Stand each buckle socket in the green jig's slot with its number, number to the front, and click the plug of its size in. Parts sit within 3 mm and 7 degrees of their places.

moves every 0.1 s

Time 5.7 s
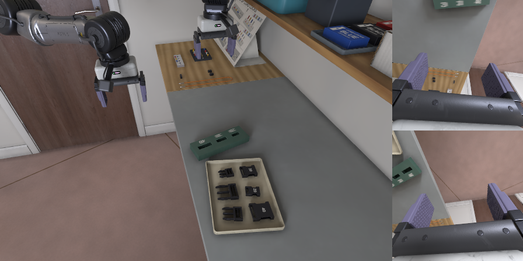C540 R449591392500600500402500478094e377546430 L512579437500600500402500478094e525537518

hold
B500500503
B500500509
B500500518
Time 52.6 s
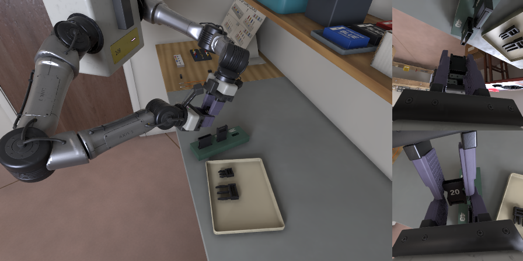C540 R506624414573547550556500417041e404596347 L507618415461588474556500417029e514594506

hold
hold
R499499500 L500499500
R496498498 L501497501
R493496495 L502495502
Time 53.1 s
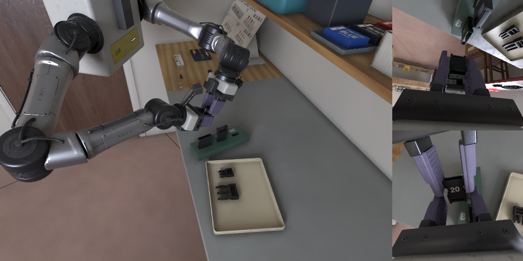C540 R505623414573547550556500417041e403595347 L508617416461588474556500417029e514593507

R488493491500500501500 L504495502
R487492488500500502500 L505495502499503498500
R493498485498501506500 L507499502497509495500
R501506485496502511500 L509504502496516491500
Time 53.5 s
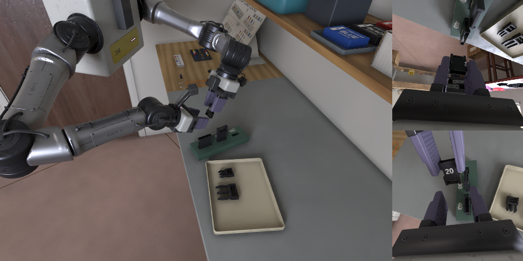C540 R501622408570553548555502417041e398589345 L510617416463590475548495412029e514592507

R509514483495504517500 L514508503495525487500
R513518480494505521500 L517510504494532484500
R514520477493506523500 L520511505495536483500
R513520476492506523500 L520511505496538484500e501489496
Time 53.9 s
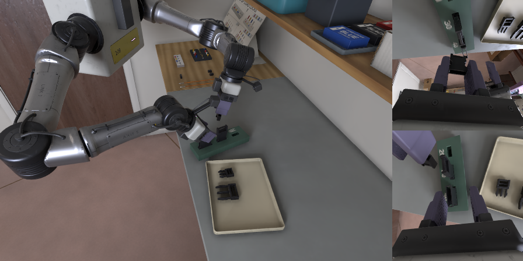C540 R507630399553577537547510412041e407591346 L518621418475595483498482402029e515589506

R513519476491507523500 L520512505497540484500e501488496
R513519476490508522500 L520511505498540485500
R514519476489508522500 L520510505500540486500
R513519476489508522500e538500509 L520511504502540487500
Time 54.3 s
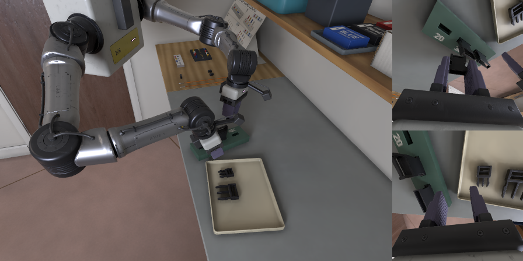C540 R512637390530593521535510407041e422594349 L526625420487599492445486417029e514585504

R512517477489508520500 L518511504503536489500
R511516478489508518500 L514512503503530492500
R509515483491506515500 L509516502502521494500
R507513488493505511500 L505520502501512497500
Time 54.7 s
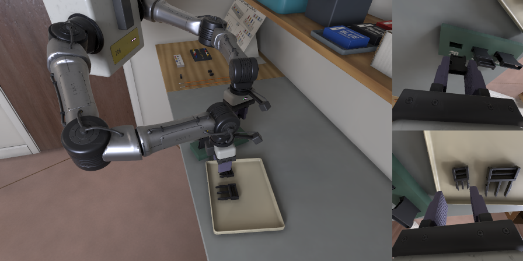C540 R517645380503600504522503402041e436594354 L532632422499600500413499451029e513584501

R503513493495503506500 L502522501501506499500
R501514497 L500520500
R500511499 L500515500
R500506500 L500510500
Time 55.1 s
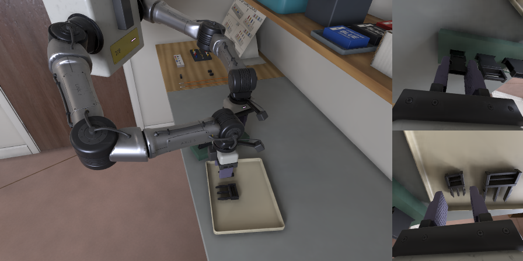C540 R518650379500600500520500402041e440596356 L532640422499600500411500455029e512589501

R500503500
hold
L500500500
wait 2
R501502500 L500501500500499499500
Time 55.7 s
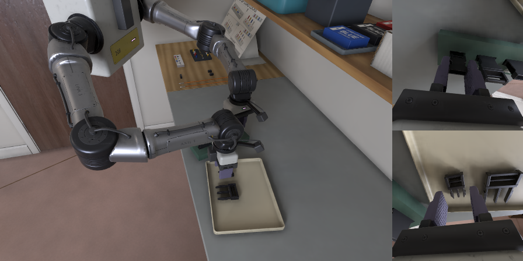C540 R518650379500600500520500402041e439596356 L533641422499600500411500454029e512589501

R501505500 L500503501
R500506500 L500504501
R500507500 L500504501
R500507500 L500504500e500498499
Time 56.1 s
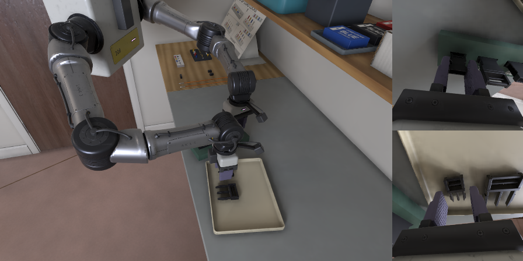C540 R518652379500600500520500402041e440597357 L533642422500600500411500454029e512590501

R500507500 L500505500
R500505500 L500504500
R500503500 L500504500
hold
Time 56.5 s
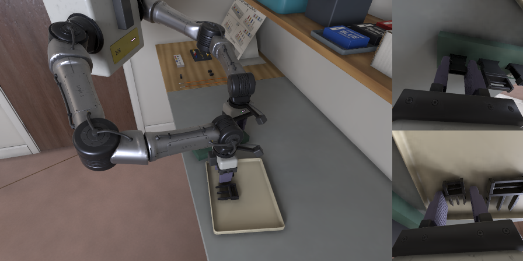C540 R518655379500600500520500402041e440598357 L533644422500600500411500454029e511590501

hold
hold
R500500500500500500481 L500503500
L500506500
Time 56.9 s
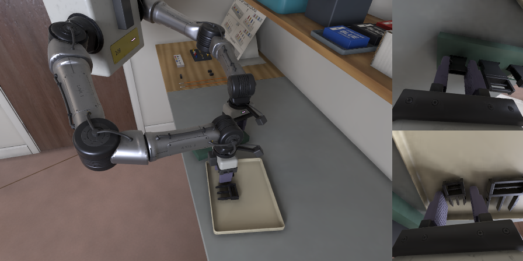C540 R518655379500600500520500402041e440598357 L533645422500600500411500454029e511590501

L500507500
L500505500500500499510
hold
hold
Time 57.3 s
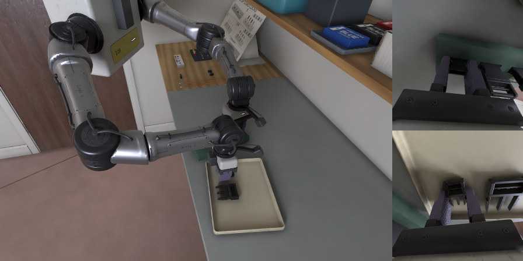C540 R518655379500600500520500402029e440598357 L533646422501600500411501454029e511591501

hold
R500500500500500500492
hold
R500499500
R500495500 L500495500
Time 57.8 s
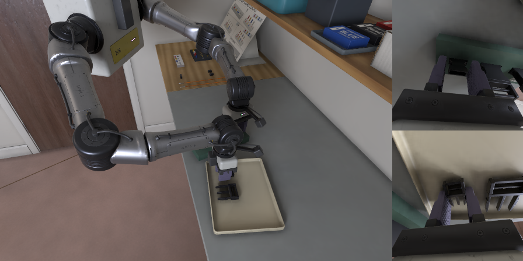C540 R518655379500600500520500402028e440598357 L533647422501600500411501454039e511592501

R500489500 L500488500
R500482501500499499500 L500479499500499501500
R500478503501499498500 L500474499500497501500
R498480508504498495500 L496475499499491502500
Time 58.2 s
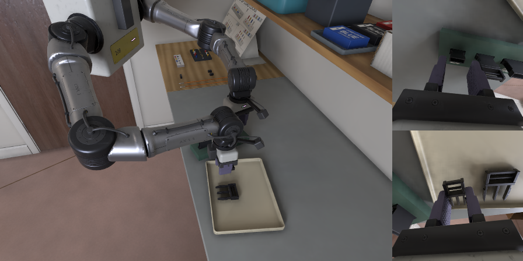C540 R518648379502600501521500402028e439596356 L533639422500600500412500452039e512588501

R496485514507496490500 L492478499498484504500
R493486521509493485500 L488480499497474507500
R491485526511492481500 L485481498496466510500e506497508
R492483529512491478500 L483480497497462512500
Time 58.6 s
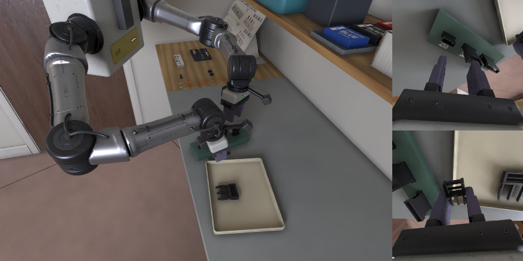C540 R515640389525595517532508406028e429595351 L527628421490599493442488419039e514586504

R492482529512491477500 L483478497499461513500
R491481530511492476500 L482478497500460515500
R491481529510492475500 L482479497502460516500
R491481530510492475500 L483478497504461517500
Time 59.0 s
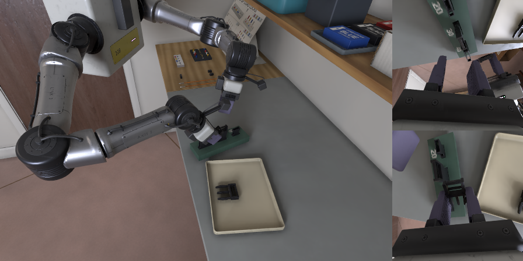C540 R511632402554576536547508412028e415595348 L519619420475595483502483401039e515587507

R491481529509493475500e475497496 L483478497505462517500
R491482526508494477500 L484481497505466516500e502501504
R492484522507495481500 L486486497505471515500
R494489516505497486500 L488495496504479511500
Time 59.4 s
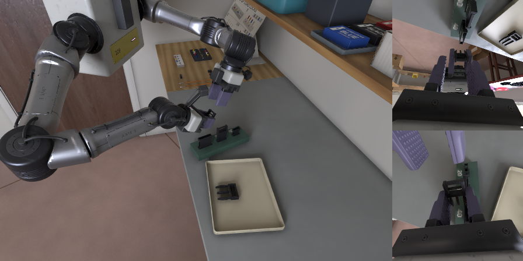C540 R507624413570552549556502417028e406595347 L513611418464590475550496414039e516588508

R496493510503499491500 L489504495503487507500
L490512495
R500499501500500499500 L491515495500499501500
L494513496
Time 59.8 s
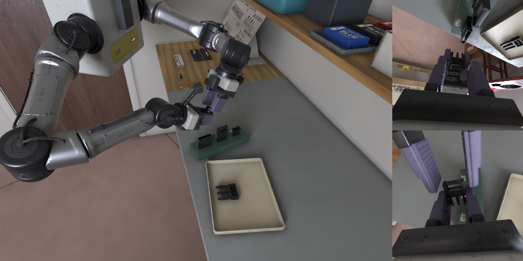C540 R506623415573547550556500417028e404596347 L508616416462588473557500418039e515592508

R500500500 L497508497
L499504499
hold
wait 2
L500500500500500500480
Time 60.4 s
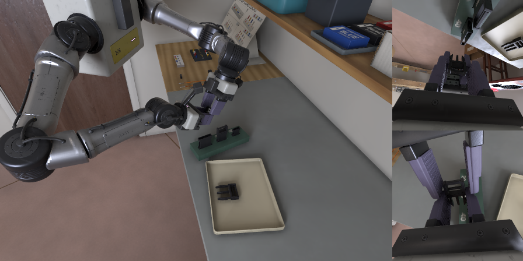C540 R506623415573547550556500417028e404596347 L508618416462588473557500418039e514594507

hold
hold
hold
hold
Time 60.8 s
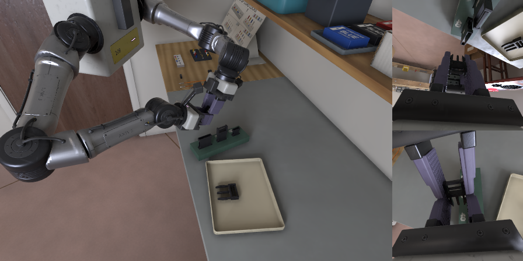C540 R506623415573547549556500417028e404596347 L508618416462588473557500418028e514594507

hold
R500500500500499500513
hold
hold
R500500501500500500500
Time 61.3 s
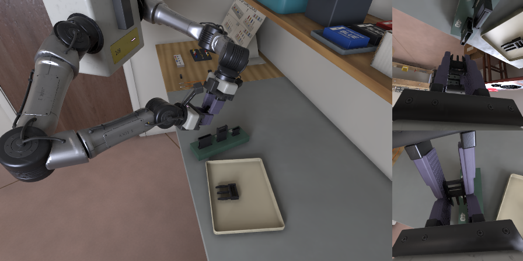C540 R506623414573547550557500418028e404595347 L508618416462588473557500418028e514594507

hold
hold
hold
hold
R498499498 L501499500
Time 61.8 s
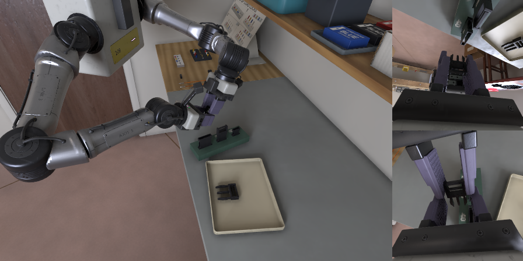C540 R506623415573547550557500418041e404596347 L508618416462588473557500418028e514594507

R495497496 L502496501
R490494493 L503494502
R486492489500500501500 L503494502500501499500
R490496484499501505521 L505496502499506497500
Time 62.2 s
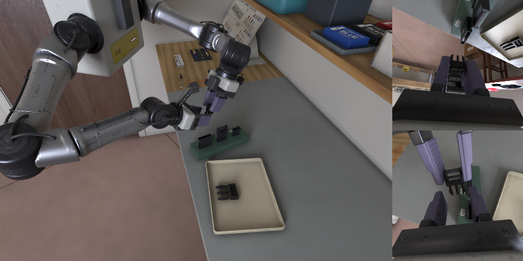C540 R502621412573547550557500418041e400591345 L509616416462589474556499417028e515592507

R498503480498502509500 L507500502497512494500
R506510476497504514500 L512504502496520490500
R512516470495506520500 L516506503495528486500
R514519465494507523500 L517507504495534484500
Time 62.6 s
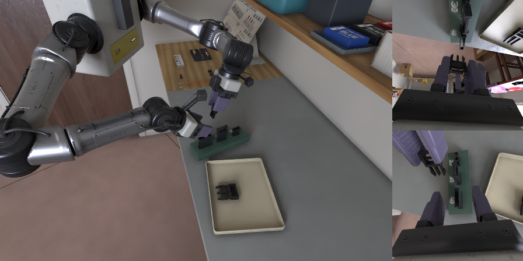C540 R504625401563564543551507414054e402588345 L514617417468592479529488405028e515590506

R514519463494507523500 L519507504495536483500
R514519463493508523500 L519507504496537484500e502486497
R514520463491509524500 L519508504498538485500
R515520463490510523500 L520507505499539486500
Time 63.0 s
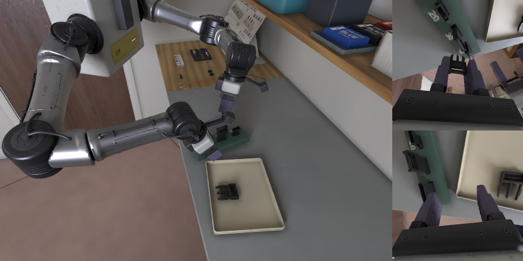C540 R510633385540587528537513408062e414591346 L522620419482598488470483406028e515585505

R514519462490511522500 L519506504500539487500
R513519462489511522500 L518507504502537488500
R513517464489510520500 L517507504503535489500
R512516469490509517500 L514508503503528492500
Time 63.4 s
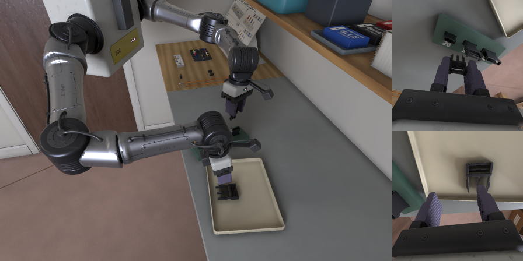C540 R516641368513599510518507402062e429593351 L530623421496600497422495438028e514582502

R509514476491507513500 L510511502503519495500
R505513485494504508500 L504515501502511497500
R502514493496502504500e509500504 L501518501500505499500
R500513498498501501500 L500517500
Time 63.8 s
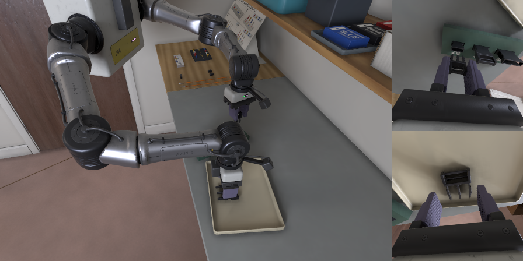C540 R519647361500600501511501401062e438594354 L533630422500600500411500454028e513584501

R500508499 L500512500
R500505500 L500506500
L500502500
hold
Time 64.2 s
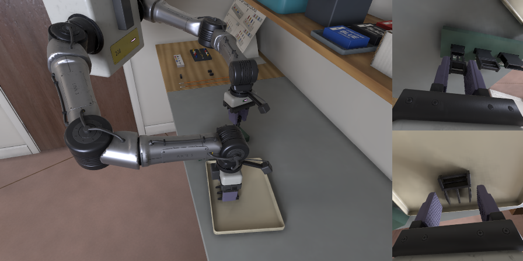C540 R519649361500600500510500401062e438594355 L533633422500600500411500454028e513586501

hold
hold
R500502499 L500501500
R500505499 L500502500
R500508500 L500503500
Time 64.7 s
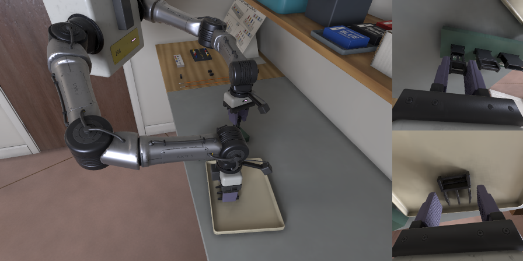C540 R519650361500600500510500401062e438595355 L533633422500600500411500454028e513586501

R500508501 L500503499
R500508500 L500503499e499499499
R500507500 L500504500e500499501
R500506500 L501505501
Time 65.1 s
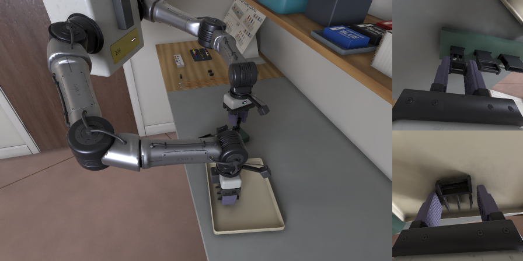C540 R519654361500600500510500401062e438596355 L533635422500600500411500454028e513586501

L501506501
R500501500 L500504500
hold
hold
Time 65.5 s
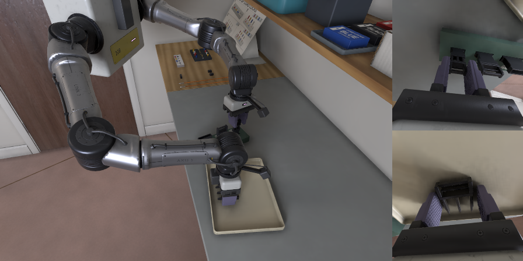C540 R519655361500600500511500401062e438596355 L533637422500600500411500454028e512587501

hold
R500500500500500500481 L500506500
R500500500 L500513500
L499513500
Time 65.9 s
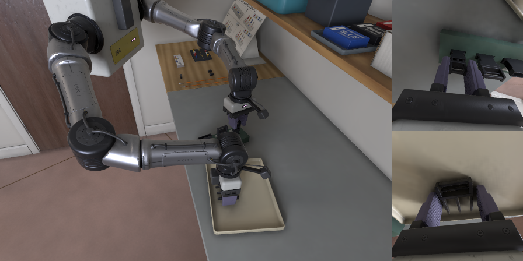C540 R519655361500600500511500401057e438596355 L533639422500600500411500454028e512588501

L499510501
L499511501
L499513501
R499501500500500500492
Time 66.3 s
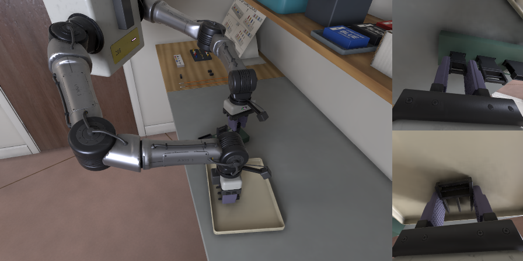C540 R519655361500600500511500401050e438596356 L533640422500600500411500454028e512589501

hold
R498500501 L499507502
L499502501
L499498501
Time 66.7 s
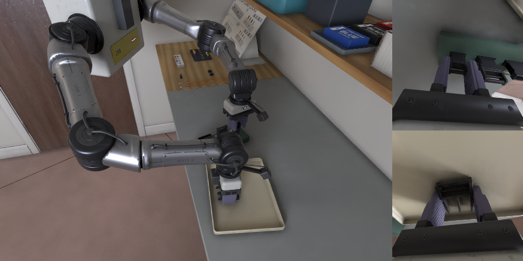C540 R519655361500600500510500401049e438596355 L533640422500600499411500454028e512589501

L500495501
L500495500
L500497500
hold
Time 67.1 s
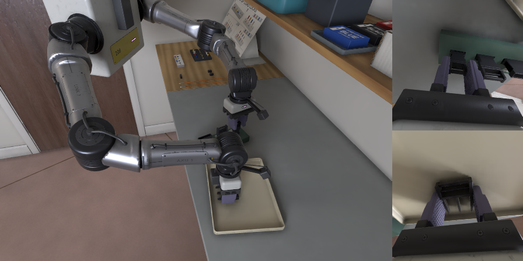C540 R519655361500600500510500401049e438596355 L533639422500600500411500454028e512588501

hold
L500503500
L500505500500500500510
L500504500
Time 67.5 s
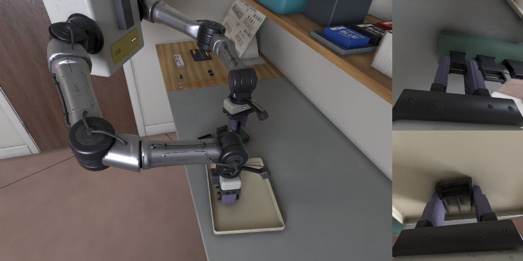C540 R519655361500600500511500401049e438596355 L533640422500600500411500454028e512589501

hold
hold
R500499500 L500499500
R500495500 L500495500
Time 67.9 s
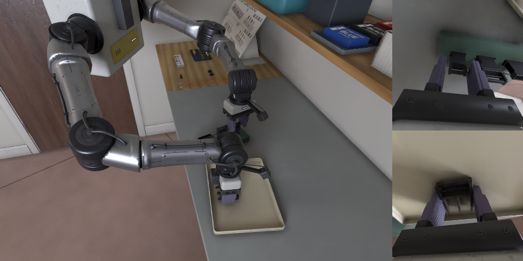C540 R519655361500600500511500401049e438596355 L533640422500600500411500454038e512589501

R500490500 L500490500
R500483501501500499500 L500483500500499500500
R500478504501499498500 L498478500500496501523e504487502
R498479512504497495500 L495479499499489503500e504488502
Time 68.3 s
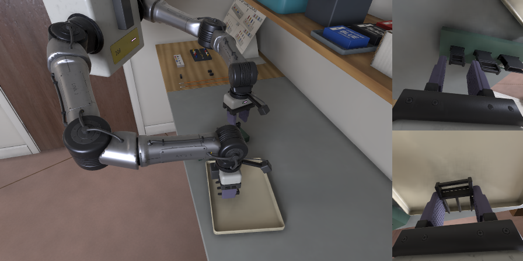C540 R519648362502600501511501401049e437594354 L532633422500600499413499451038e513585501

R496484521507495490500 L493483499498482505500
R493485531509492485500 L488484499497473508500
R492484539511490481500 L484483498497466510500
R492482543511489478500 L483482498498462512500
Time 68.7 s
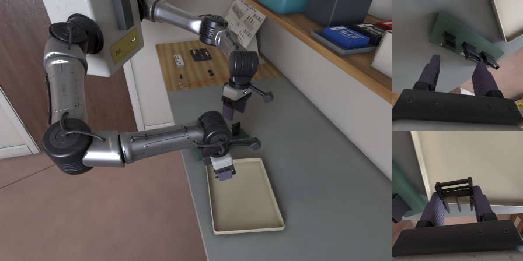C540 R516641375522597515523509403049e427593350 L528625421490599493438489422061e514584504

R491480545511489476500 L484481498499461513500
R491480545511489475500 L484481498501461514500e503502506
R491480545510490475500 L483480497503462516500e502500505
R491479545509491474500 L484480497504462517500e502501504
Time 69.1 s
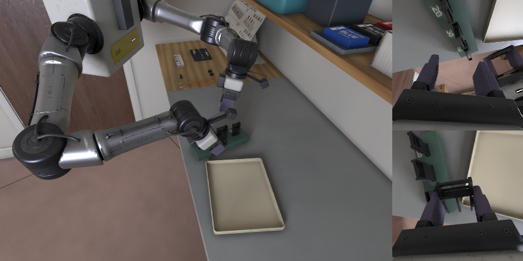C540 R512632394550579534542512410049e413594347 L520617420476596484495482402061e516585506

R491479544508491474500 L484481498505463517500
R492481540506493476500 L485483498506467516500
R493484533505494480500 L486487497506472514500
R495488523504496485500 L488496496504480510500
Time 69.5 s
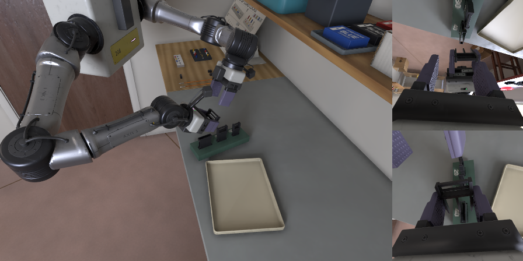C540 R508623411569554547555503416049e406596347 L514609419464590476546495412061e516587508

R497493514502498491500e497501500 L490505496503488507500
R498497508501499496500 L490512495501494504500
L491516494
L494513496
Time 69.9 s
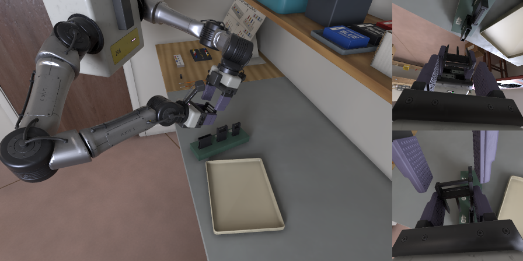C540 R507621415573547550556500417049e406596347 L509614417461588474557500418061e515591507

L497508498
L499504499
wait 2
L500500500500500500478
hold
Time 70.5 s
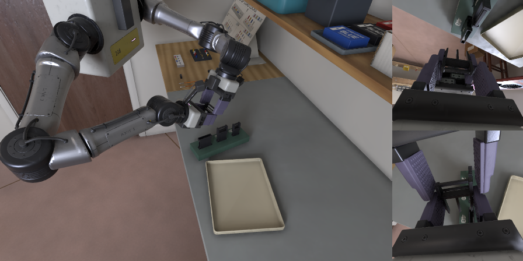C540 R507622415573547550556500417049e406596347 L509616416461588473556500417061e514593507

hold
hold
hold
hold
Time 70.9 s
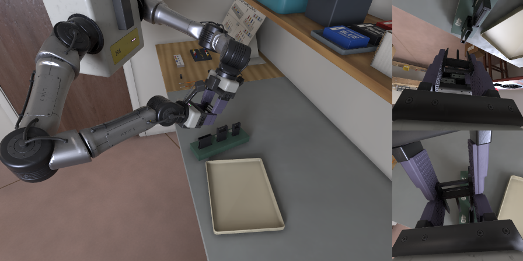C540 R507622415573547550556500417049e406596347 L508616416461588474556500417050e514593507

R500500500500500500513
hold
hold
hold
hold
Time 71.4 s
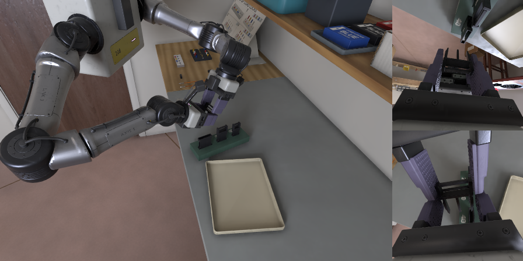C540 R507622415573547550556500417061e406596347 L509616416461588473556500417049e514593507

hold
R499499499 L501500501
R496497497 L503499502
R491494495 L505497503
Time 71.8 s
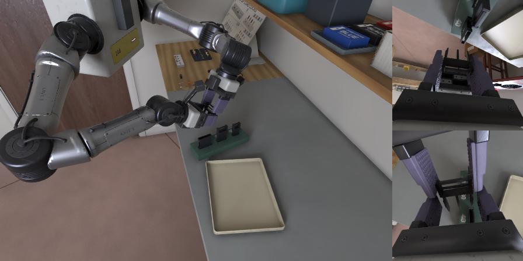C540 R507621415573547550556500417062e405595347 L509616416461588473556500417049e515593507

R484490489 L506496504500501499500
R478487483500500500532 L506497504500503498500
R474485478 L502499500498509495500
R473486474 L498500497496516492500
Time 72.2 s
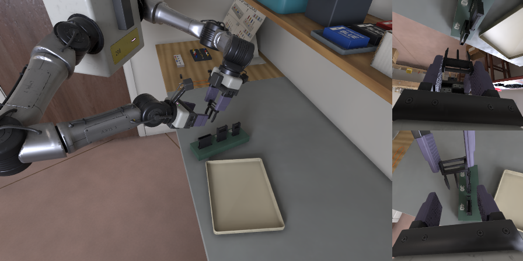C540 R498616408573547550556500417063e394584344 L511615418463589475551497414049e515591508

R473487471 L495501494495523489500
R474488469 L495501493495527486500
R480491475 L495501493495531485500
R486494483 L495501492496535484500e495484487
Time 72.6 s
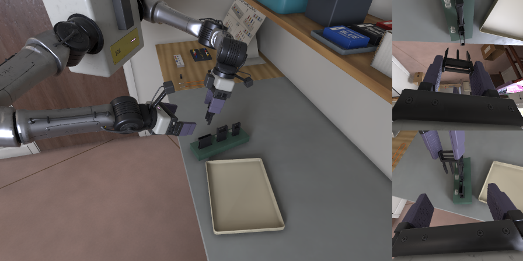C540 R488611396573547549556500417094e379570345 L509615415471594480518485403049e514588503

R493497491 L495501492497537484500
R498499496 L494500492498538485500
L494501492499538486500
L494501492501539487500
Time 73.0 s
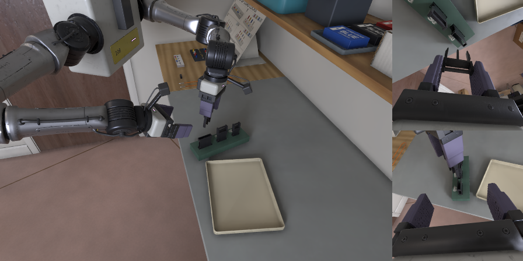C540 R485610393573547550556500417094e376567346 L507616411486599490452485413049e510582497

L494501492502537489500
L494501493503534490500
L496504495503526492500
L497509496502518496500
